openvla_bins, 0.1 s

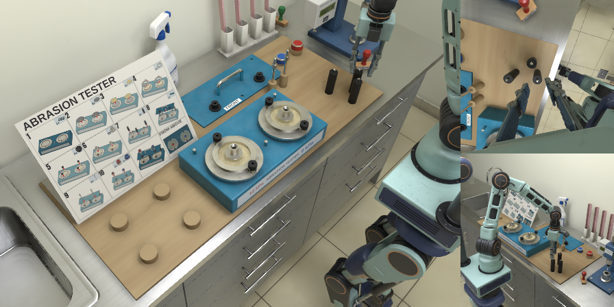R 408 -266 1341, -1 65 76, 96 22 -17, 42. Base. Camera 1002, 1 -65 -76

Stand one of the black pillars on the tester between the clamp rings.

128 130 131 128 128 128 78 128 128 128
